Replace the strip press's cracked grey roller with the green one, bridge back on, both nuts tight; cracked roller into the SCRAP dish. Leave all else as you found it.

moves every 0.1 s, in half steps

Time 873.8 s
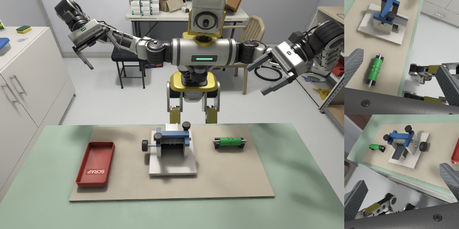C544 R440588415564555447425530441110e412601501 L566590387426568497489493599110e645602425

hold
R500494500 L500494500
R500480500e499482499 L500480500e500480500
R500464500e501462501 L500464500e501464501
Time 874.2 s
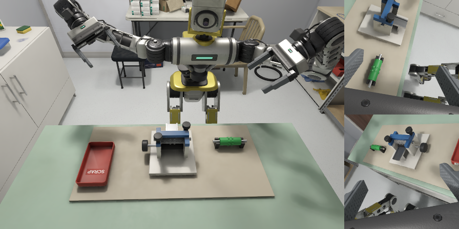C544 R440585415564555447425530441110e412600501 L565587387426567497489493599110e645600425

R500456500e500456500 L500456500e500458500
R500462500e500460500 L500462500e500462500
R500474500e500470503 L500474500e501470501
hold
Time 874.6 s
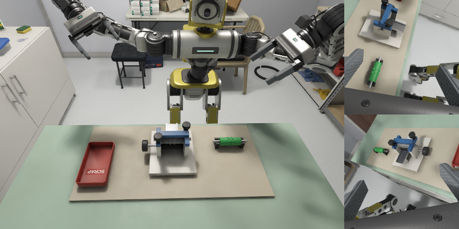C544 R440578415564555447425530441110e412591501 L566580387426568497489493599110e645592425

R500498500
hold
hold
hold
B500500497
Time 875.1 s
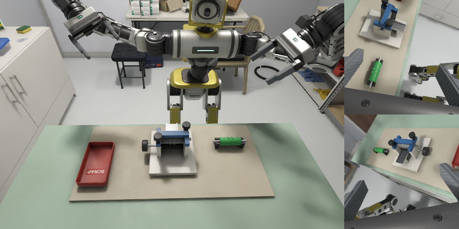C544 R440578415564555447425530441110e412591501 L566581387426568497489493599110e645592425

B500500487
B500500475
R499500501 L497500500 B500500471
B500500481
